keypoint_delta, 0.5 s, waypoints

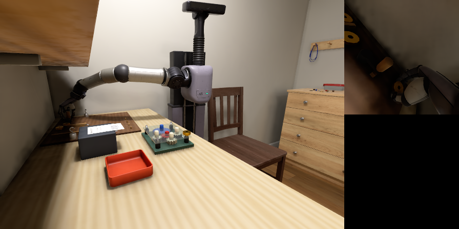R -601 240 885, 0 100 0, -90 0 -44, 23, tips 13 21 104, 19 56 105, 5 57 105, -8 34 50. Base. Camera 1043, 0 25 97, 100 0 0

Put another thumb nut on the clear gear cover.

R509482501487500494513500506t501514496i500493498m499493498r500501497 B500500500
